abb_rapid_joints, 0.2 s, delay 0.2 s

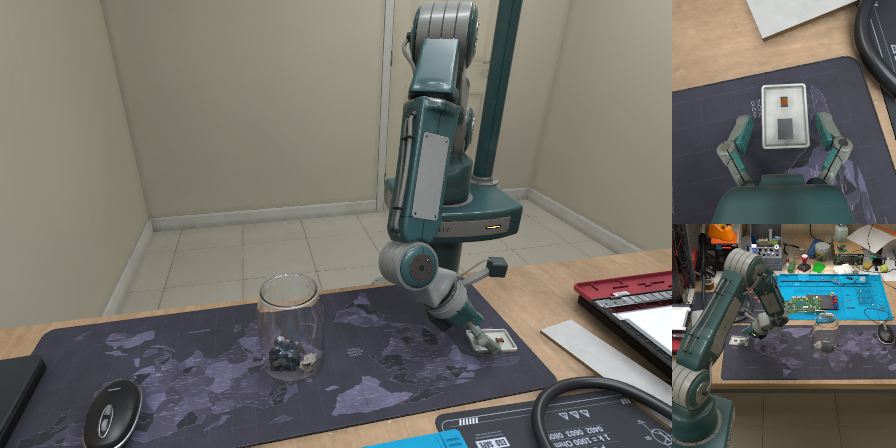R joints 27 49 104 51 59 28, 475 -81 771, 7 71 -70, 100 -9 1, 63. Camera 964 -401 1232, -89 12 -44, 14 99 0
MoveAbsJ [27.0,49.4,104.3,51.1,59.2,27.6], vmax, fine, tool0;
g_MoveTo 62.8;

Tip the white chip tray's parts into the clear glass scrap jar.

MoveAbsJ [27.0,50.2,104.0,51.4,58.8,27.1], vmax, fine, tool0;
